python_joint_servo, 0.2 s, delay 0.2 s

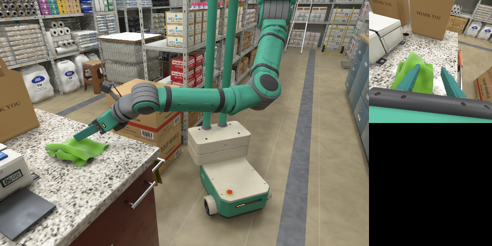R joints 32 59 67 70 92 49 42, 251 -812 916, -47 -71 -53, -83 55 0, 63. Camera 964 -685 1302, -84 26 -48, 30 95 0
arm.servo_j([0.554, 1.038, 1.177, 1.220, 1.602, 0.863, 0.728])
arm.gripper.move(0.063)

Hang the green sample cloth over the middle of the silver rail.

arm.servo_j([0.561, 1.033, 1.178, 1.209, 1.601, 0.856, 0.737])
